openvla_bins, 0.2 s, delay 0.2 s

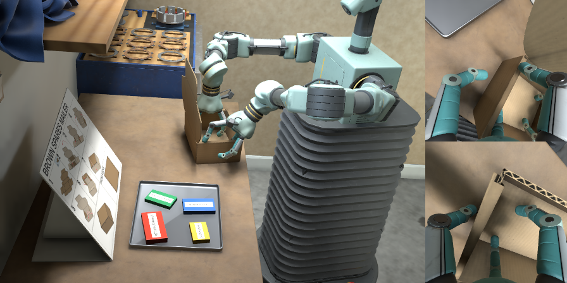R -20 -43 1839, -9 82 57, 13 58 -81, 77, tips 0 -47 147, 40 23 146, -41 21 147. L 18 26 1650, -65 70 31, -76 -63 -18, 60, tips 0 52 145, 22 -13 143, -34 -14 145. Base. Camera 1787, 8 -85 -52

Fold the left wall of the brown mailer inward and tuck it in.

128 128 128 128 128 128 148 128 128 128 128 128 128 128 129 128 128 128 128 128 128 128 96 128 130 128 131 127 128 125 126 129 128 128 128
